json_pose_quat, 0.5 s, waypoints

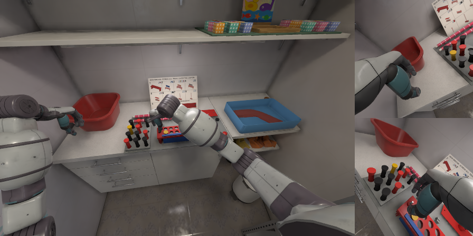R 640 41 1017, 1 2 -100, 90 43 2, 43, tips 22 26 153, 29 92 155, 6 88 155. L 616 459 1092, -1 0 -100, -100 1 1, 43, tips 21 -26 153, 30 -89 155, 6 -90 154. Base. Head -8 42. Camera 116 -11 1551, 73 -10 -67, -14 -99 0
{"right": {"position": [0.640, 0.041, 1.017], "rotation": [0.000, -0.535, -0.845, -0.009], "gripper": 0.043, "thumb": [0.022, 0.026, 0.153], "index": [0.029, 0.092, 0.155], "middle": [0.006, 0.088, 0.155]}, "left": {"position": [0.616, 0.459, 1.092], "rotation": [0.001, 0.704, -0.710, -0.005], "gripper": 0.043, "thumb": [0.021, -0.026, 0.153], "index": [0.030, -0.089, 0.155], "middle": [0.006, -0.090, 0.154]}, "base": [0.000, 0.000, 0.000], "head": [-0.138, 0.735]}

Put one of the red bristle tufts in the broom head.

{"right": {"position": [0.657, 0.126, 1.005], "rotation": [0.002, -0.410, -0.912, 0.001], "gripper": 0.040, "thumb": [0.022, 0.027, 0.153], "index": [0.029, 0.089, 0.155]}, "left": {"position": [0.616, 0.459, 1.091], "thumb": [0.022, -0.026, 0.153], "middle": [0.006, -0.089, 0.154]}}
